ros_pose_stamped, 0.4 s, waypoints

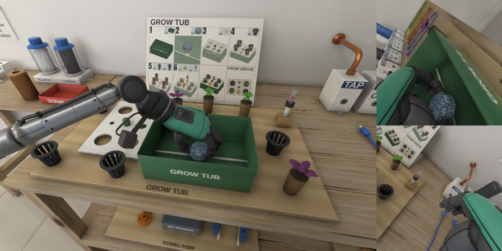R 398 -329 291, 0 0 -100, 100 0 0, 96, tips 15 -12 123, 21 106 124, 4 106 125, -13 107 122, -28 104 102. L 495 19 45, 21 -15 -97, 10 99 -13, 41, tips 16 -19 124, 23 -73 126, 6 -76 125, -10 -42 56, -22 -42 51. Base. Head 6 29. Camera 174 9 389, 77 9 -64, 10 -100 -2
right_pose: {position: {x: 0.3980, y: -0.3293, z: 0.2914}, orientation: {x: -0.708, y: -0.706, z: -0.001, w: 0.000}}
right_gripper: {position: 0.0960}
right_thumb: {thumb_x: 0.0150, thumb_y: -0.0120, thumb_z: 0.1231}
right_index: {index_x: 0.0211, index_y: 0.1056, index_z: 0.1242}
right_middle: {middle_x: 0.0039, middle_y: 0.1063, middle_z: 0.1253}
right_ring: {ring_x: -0.0125, ring_y: 0.1067, ring_z: 0.1216}
right_little: {little_x: -0.0282, little_y: 0.1043, little_z: 0.1022}
left_pose: {position: {x: 0.4947, y: 0.0192, z: 0.0446}, orientation: {x: 0.044, y: 0.991, z: -0.072, w: 0.107}}
left_gripper: {position: 0.0408}
left_thumb: {thumb_x: 0.0159, thumb_y: -0.0188, thumb_z: 0.1244}
left_index: {index_x: 0.0235, index_y: -0.0735, index_z: 0.1256}
left_middle: {middle_x: 0.0058, middle_y: -0.0757, middle_z: 0.1250}
left_ring: {ring_x: -0.0105, ring_y: -0.0422, ring_z: 0.0562}
left_little: {little_x: -0.0221, little_y: -0.0416, little_z: 0.0507}
base: {forward: 0.0000, left: 0.0000, turn_left: 0.000}
head: {pan: 0.098, tilt: 0.500}

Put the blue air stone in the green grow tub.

right_pose: {position: {x: 0.3980, y: -0.3292, z: 0.2915}, orientation: {x: -0.708, y: -0.706, z: -0.001, w: 0.000}}
left_pose: {position: {x: 0.4948, y: 0.0193, z: 0.0443}, orientation: {x: 0.044, y: 0.991, z: -0.072, w: 0.107}}
left_gripper: {position: 0.0459}
left_thumb: {thumb_x: 0.0157, thumb_y: -0.0158, thumb_z: 0.1248}
left_index: {index_x: 0.0237, index_y: -0.0763, index_z: 0.1258}
left_middle: {middle_x: 0.0058, middle_y: -0.0787, middle_z: 0.1254}
left_ring: {ring_x: -0.0107, ring_y: -0.0424, ring_z: 0.0560}
left_little: {little_x: -0.0218, little_y: -0.0415, little_z: 0.0506}
